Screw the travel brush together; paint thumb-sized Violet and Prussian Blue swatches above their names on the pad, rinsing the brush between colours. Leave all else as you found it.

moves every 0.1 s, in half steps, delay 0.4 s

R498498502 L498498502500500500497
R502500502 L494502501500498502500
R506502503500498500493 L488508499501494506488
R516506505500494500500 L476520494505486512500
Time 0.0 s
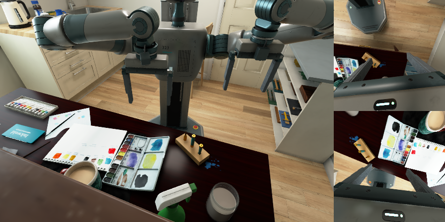C540 R483597375500600500400500508128e404544401 L571587383500600500600500492128e647536416

R526510506500490500491 L463534487508476521484
R538514507500484500500 L446552477513464531500
R549520508500478500486 L430568470519454542483
R564526507500472500500 L423578463524446550500e523574486
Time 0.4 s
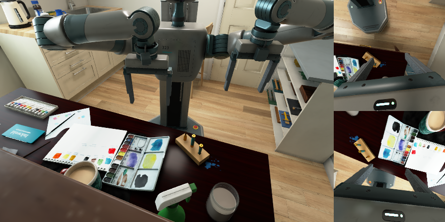C540 R484597375500600501400500508121e404544401 L570588383498600500600502494115e647536416

R576532508500466500483 L423584461529442555483e527582490
R586536507500460500500 L427584458535440555500e529586494
R590540506498454498480 L435580456541440556483
R592544502498448498500 L446576453546444554500
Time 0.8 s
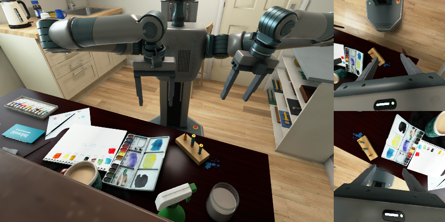C540 R490600376500600501400500498098e408545398 L561597379480598506597519515082e649542414

R591548496498444498484 L456572452550446552489
R585548487500438500500e583536469 L466568451556450553500
R578550479500434500491 L476566450560454551497
R567548470500432500500 L486562449562460549500
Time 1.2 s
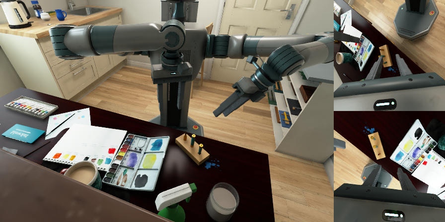C540 R504606376499600501403500475061e420548392 L549611372448585514577539550048e653556412

R555548465498434498500 L496556450564464548500
R541540463498440498500 L504550452563470543500
R529534464498448498500 L510542457557476541500e485584489
R519524469498458500500 L511532463547482534500
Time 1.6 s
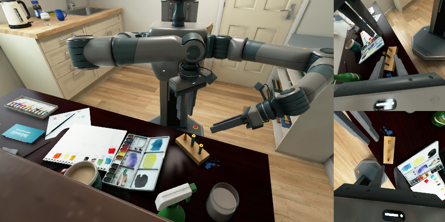C540 R518614374499600501418500443036e434554387 L544622364422560519548536580034e656572412

R508516477498468500497 L513522471536488525500
R503510484498480500497 L510516481527492516500
R501504492498488500500 L507508491517496511500
R498502496 L502504496509498507500
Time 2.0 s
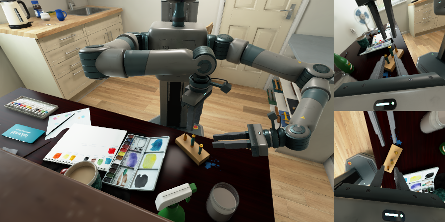C540 R525621367500600501441500419036e442560384 L545631356408531522527513595034e655588410

hold
hold
hold
hold
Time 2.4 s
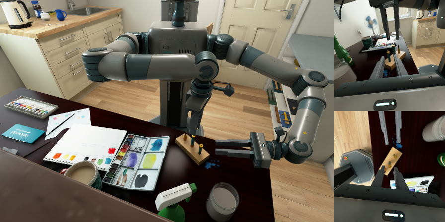C540 R526623364500600500451500413033e444563383 L547634353404518521522501598034e652595409

hold
hold
R498496504 L498496504
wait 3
R498500504
R498508502500498498500 L496498504
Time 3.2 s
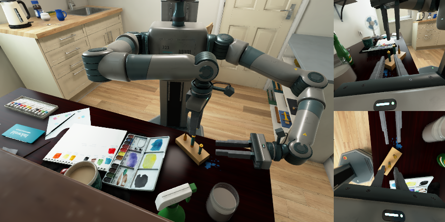C540 R526623364500600500452499412033e444563383 L547634352404517521522500598034e652596408

R498522502 L490500503
R498548502 L482502504
R498570502 L476504504
R498582502 L474504504
R500580502 L476504504
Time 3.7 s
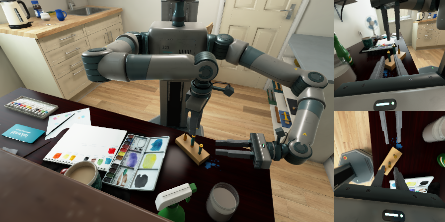C540 R526624364500600500452500412033e443563383 L546634353404517521522500598034e652596409

R500562502 L480504504
R500544502500500500500 L486502505
R500522502
hold
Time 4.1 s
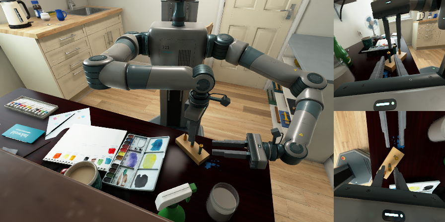C540 R526635364500600500452500412033e443569382 L543635353404517521522500598034e651597408

hold
R498498502500500500475 L498498502
hold
hold
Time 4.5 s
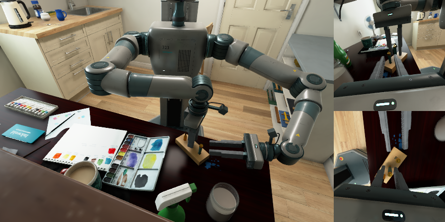C540 R526642364500600500452500412033e443575382 L541635353404517521522500598034e650597407

hold
R498496502
R498490502500500500494 L496498504
R498478502 L494500503
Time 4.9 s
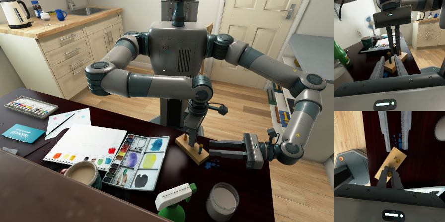C540 R526643364500600500452500412014e443575382 L541635353404517521522500598034e650597407

R498458502 L490500505
R498440502 L484500505
R498430502 L475502508
R498428502 L467504509
R498442504 L461506511e485502485
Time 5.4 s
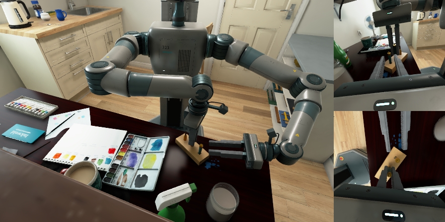C540 R526641364500600500452500412014e443574382 L540635353404517521522500598034e650597407

R500458502 L459504511
R498476502 L463504509
L473502508
hold
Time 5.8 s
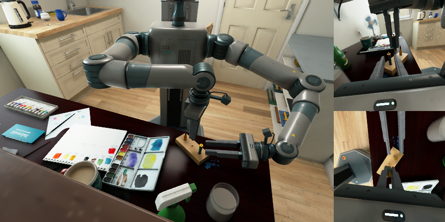C540 R526630364500600500452500412014e443568382 L537636354404517521522500598034e649598406

L494498503
R500498502
L498498502502500500466
L498498502
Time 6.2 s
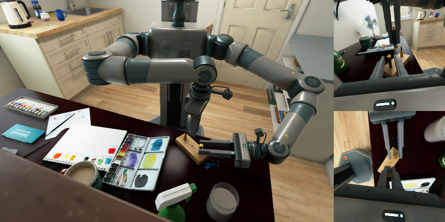C540 R526626364500600500452500412014e443566383 L531637355404517521522500598034e647598404

hold
hold
hold
hold
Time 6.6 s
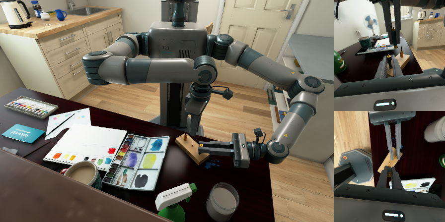C540 R526626364500600500452500412014e443565383 L531637355404517521522500598013e647598404

R498494502 L498488502
R498490502 L498478502
R498478502 L498464502
R498470504 L498456502
R500462502 L502458504
R504462502 L509466509
R514464501 L525476518
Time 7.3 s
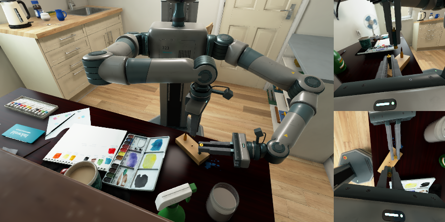C540 R526626364500600500452500412014e443565383 L531636355404517522522499598013e647598404

R526468498 L536484529
R545472494 L543490534
R559478493 L541494534
R565486491 L530496525
